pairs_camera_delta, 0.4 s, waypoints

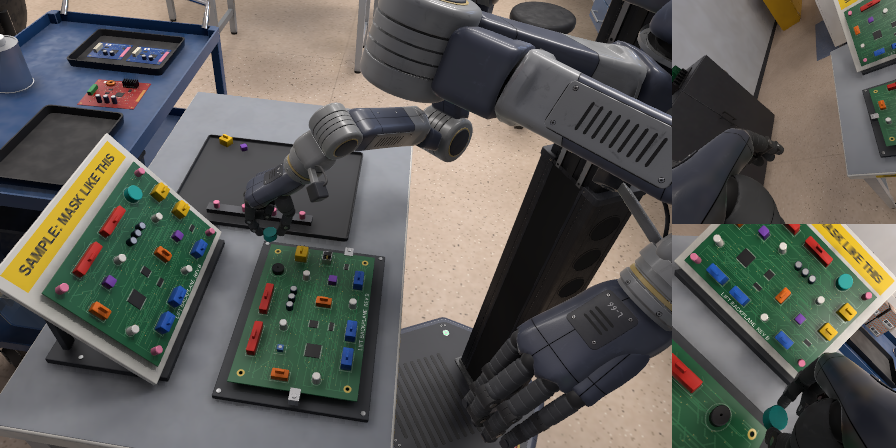R -121 11 938, -4 71 71, -100 -1 -5, 12, tips 15 27 124, 15 65 126, 6 44 72, -10 40 65, -21 39 59. L 183 153 486, -3 71 70, 94 -21 26, 96, tips 15 12 123, 21 -106 124, 4 -106 125, -13 -107 122, -28 -104 102. Base. Camera 751, 4 -71 -70

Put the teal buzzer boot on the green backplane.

R: position x=+16 y=+48 z=-22 rotation rx=-0.1 ry=+0.1 rz=-0.2 grip=-2 thumb thumb_x=+0 thumb_y=+1 thumb_z=+0 index index_x=+0 index_y=-2 index_z=-1 middle middle_x=+0 middle_y=+0 middle_z=+1 ring ring_x=+0 ring_y=+0 ring_z=+0 little little_x=+0 little_y=+0 little_z=+0 | L: position x=+0 y=+1 z=+0
